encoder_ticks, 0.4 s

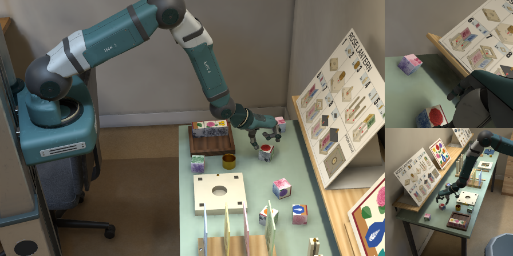R joints 1 60 103 -30 2, 667 2 65, 19 2 -98, 98 -5 19, 36, tips 15 12 124, 15 82 125, 6 43 74. Torso joints 752. Base. Camera 107 -1202 1129, 20 77 -60, 96 -29 -4
2064,2728,3215,1702,2072,36,15,12,124,15,82,125,6,43,74,752,0,0,2048

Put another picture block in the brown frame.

2084,2746,3231,1662,2461,37,15,11,124,15,82,125,6,43,75,752,0,0,2048
